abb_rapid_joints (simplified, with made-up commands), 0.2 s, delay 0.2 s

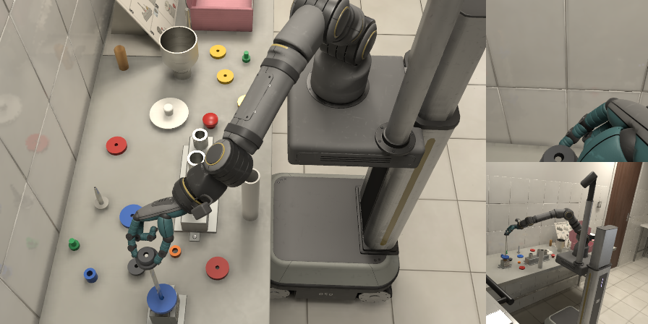R joints -60 33 1 78 122 -32 -48, 430 523 299, 17 68 -71, 96 -26 -2, 17, tips 13 19 104, 13 59 105, 5 37 55. Torso joints 576. Base. Camera 245 921 1214, 3 -54 -84, -100 -4 0
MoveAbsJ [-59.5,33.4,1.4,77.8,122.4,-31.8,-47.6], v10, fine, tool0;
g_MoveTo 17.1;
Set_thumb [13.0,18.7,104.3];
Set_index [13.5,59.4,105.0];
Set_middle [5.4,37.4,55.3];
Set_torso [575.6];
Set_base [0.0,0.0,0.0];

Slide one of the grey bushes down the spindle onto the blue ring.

MoveAbsJ [-62.0,36.2,-2.2,80.4,117.1,-28.0,-39.6], v80, fine, tool0;
g_MoveTo 2.1;
Set_thumb [13.3,22.8,103.5];
Set_index [13.8,55.3,104.2];
Set_middle [5.4,37.4,54.9];
Set_base [0.1,0.0,0.0];
